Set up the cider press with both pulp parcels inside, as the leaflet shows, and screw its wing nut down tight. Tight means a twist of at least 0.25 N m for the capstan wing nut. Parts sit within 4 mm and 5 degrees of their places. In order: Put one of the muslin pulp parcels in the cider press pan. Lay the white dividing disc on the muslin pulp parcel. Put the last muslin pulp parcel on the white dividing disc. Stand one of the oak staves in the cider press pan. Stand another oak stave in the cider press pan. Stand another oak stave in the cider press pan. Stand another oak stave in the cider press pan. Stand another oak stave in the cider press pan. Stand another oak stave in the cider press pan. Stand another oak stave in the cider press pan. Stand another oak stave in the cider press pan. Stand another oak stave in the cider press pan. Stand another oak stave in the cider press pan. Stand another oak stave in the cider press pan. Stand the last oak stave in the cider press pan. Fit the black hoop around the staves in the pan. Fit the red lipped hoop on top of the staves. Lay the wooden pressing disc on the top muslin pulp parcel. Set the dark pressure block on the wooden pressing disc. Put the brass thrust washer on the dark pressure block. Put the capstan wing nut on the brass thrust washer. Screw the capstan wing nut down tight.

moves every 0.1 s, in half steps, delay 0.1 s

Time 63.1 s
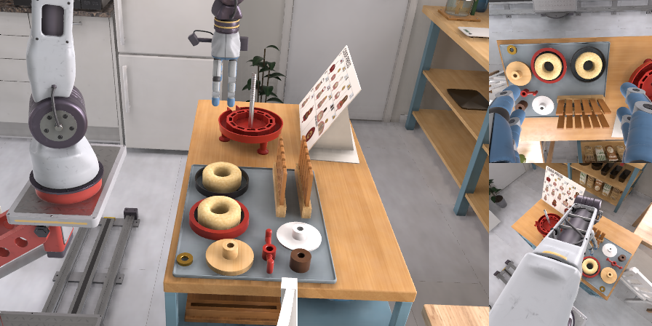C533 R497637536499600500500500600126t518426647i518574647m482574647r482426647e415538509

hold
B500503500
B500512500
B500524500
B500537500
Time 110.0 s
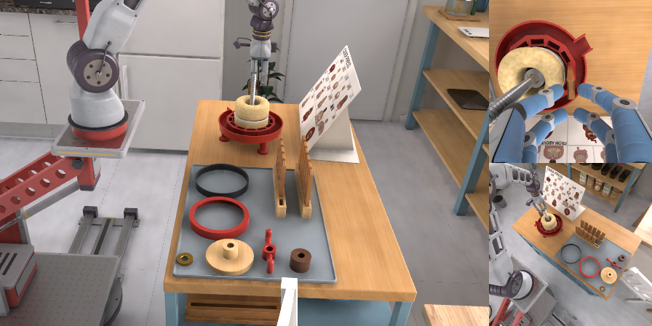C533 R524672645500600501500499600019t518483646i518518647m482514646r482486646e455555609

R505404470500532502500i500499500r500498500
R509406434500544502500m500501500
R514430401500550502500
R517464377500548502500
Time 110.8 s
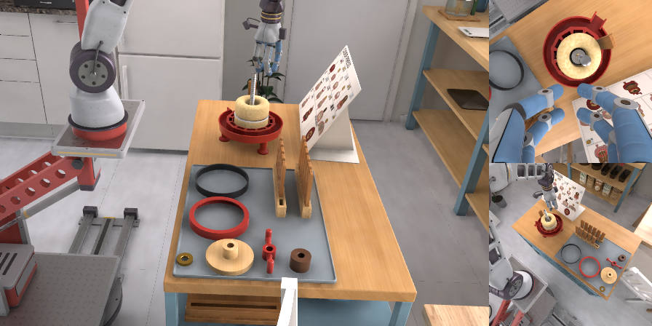C533 R529653613499600501549499587017t518484646i518517646m482516646r482484646e447548593

R519514361498540500500
R520514363498538500500
R518514363498540500500
R518514363498540500500
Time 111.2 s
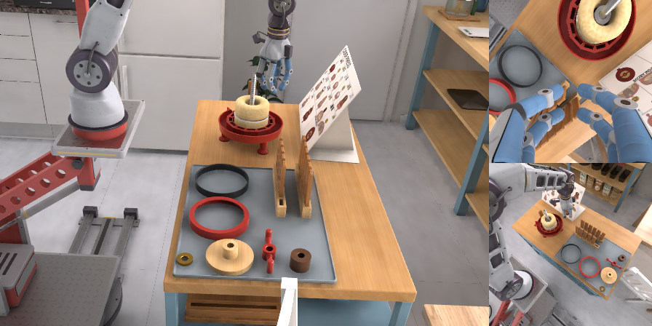C533 R533656585499600501571500571017t518484646i518517646m482516646r482484646e450548584

R517516360498540502500
R517516362498540502500
R516522364498540500500
R517536371498544500500
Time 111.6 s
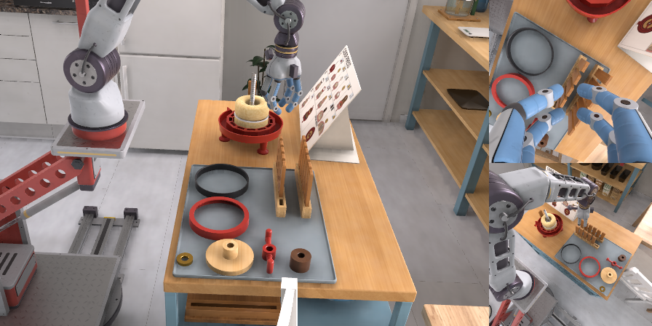C533 R536659557499600501588501548017t518484646i518517646m482516646r482484646e455552573

R515558380498548500500
R508586408498548500500
R502600437498546500500
R501592469498536500500
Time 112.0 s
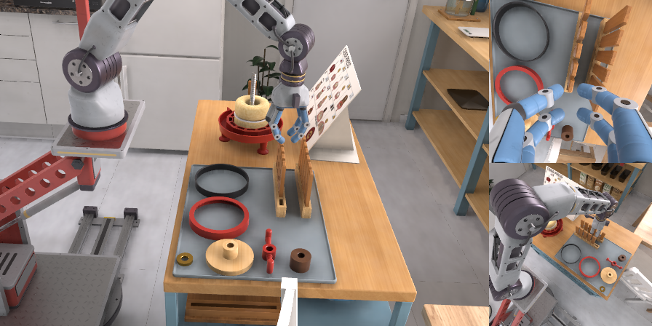C533 R539673532499600501599501514017t518484646i518517646m482516646r482484646e466561559

R499566487498522500500
R498534500500510500500
hold
hold
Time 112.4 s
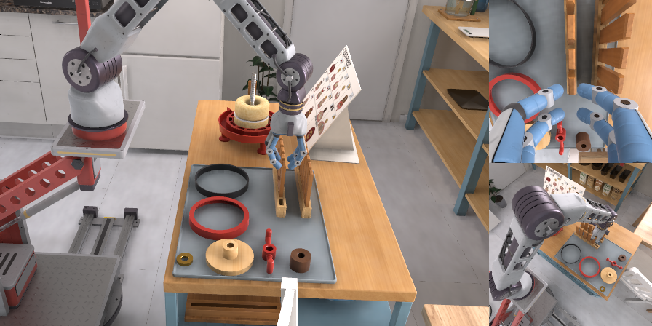C533 R539684529499600501600501499017t518484646i518517646m482516646r482484646e469565557

hold
hold
R500512500
R500526498t500501500i500499500m500499500r500501500
R500536498t500504500i500496500m500496500r500504500
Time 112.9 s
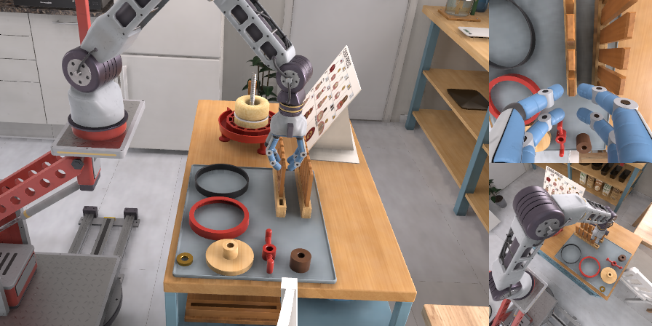C533 R539686529499600501600501499017t518484646i518517646m482516646r482484646e469565557

R500532500t500504500
R500518500t500504500i500496500m500496500r500504500
Rt500504500i500495500m500496500r500505500
R500500500t500504500m500496500
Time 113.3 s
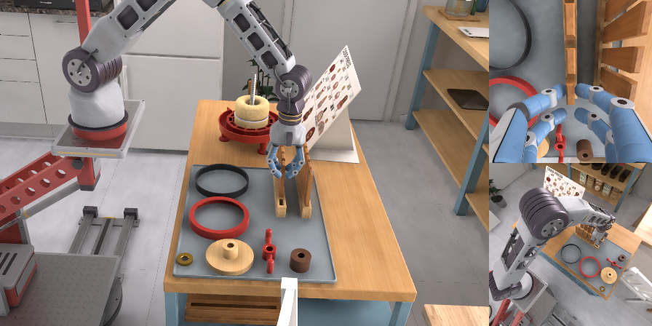C533 R539691529499600501600501499008t518489647i518513647m482511646r482488646e472568556

Rt500499500i500501500m500496500r500505500
Ri500501499m500496500r500505500
Rm500496500r500505500
Rt500506498i500491497m500493497r500507497
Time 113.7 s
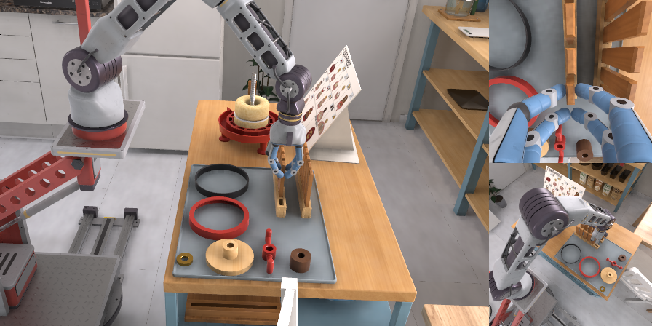C533 R539691529499600501600501499010t518488647i518513647m482508647r482493647e472568556

R500498500t500519491i500473487m500476486r500524486
R500486500t500529482i500460473m500462471r500537471
R500468500t500532479i500457468m500459467r500540466
R500452500r500540467
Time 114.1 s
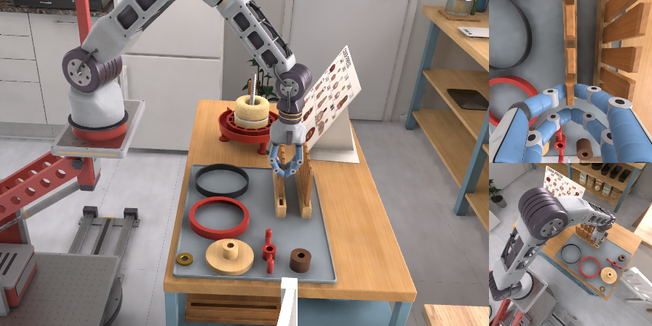C533 R539689529499600501600501499003t518491646i518510645m482505645r482496645e472567556

R496440499r500539468
R477426501500490500500
R457418507500480500500
R445424535500472500500
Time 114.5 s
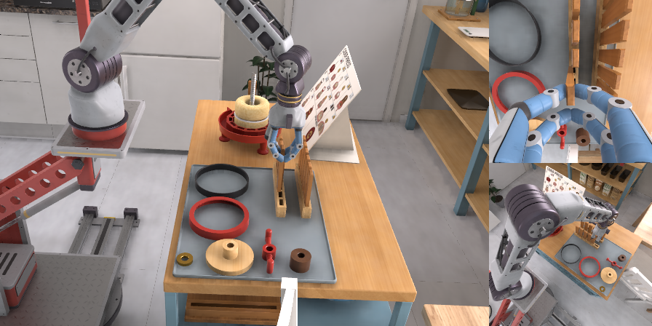C533 R535674530499600501600501506003t518491645i518510645m482505645r482496645e462559559

R448442568500470500500
R468466606500468500500
R492486629500468500500
R507498643500470502500
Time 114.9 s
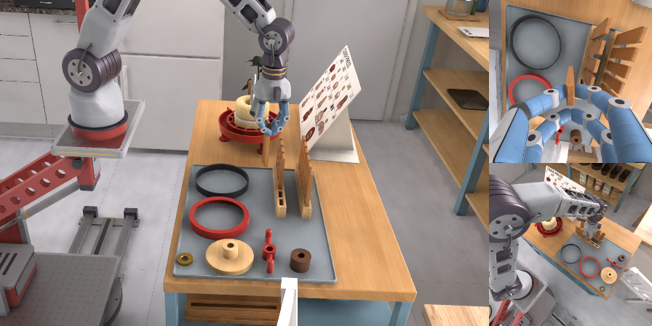C533 R528666548500600500596500528003t518491645i518510645m482505645r482496645e452551569

R513500644502472500500
R519500644502470500500
R526500641502470500500
R534500641502470500500
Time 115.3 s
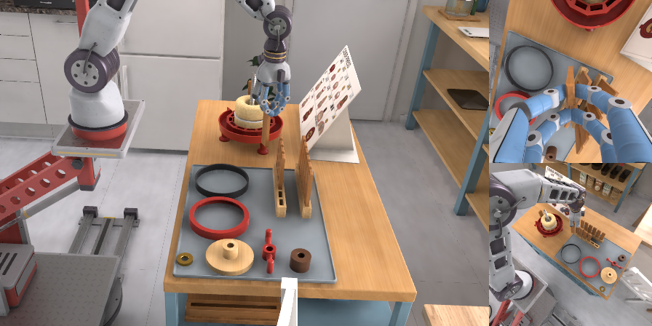C533 R530666574499600500590501544003t518491645i518510645m482505645r482496645e453550578

R541500636502470500500
R547500636500470500500
R552500633500472500500
R554500633502472498500
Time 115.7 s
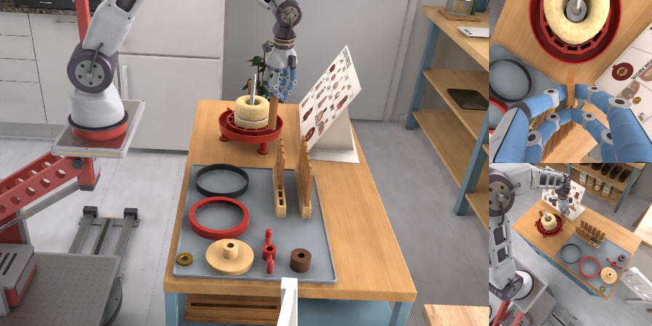C533 R540666605499600499577501564003t518491645i518510645m482505645r482496645e461555593

R548498634502472498500
R525498637502470498500
R497500633502470500500
R460504606502474500500
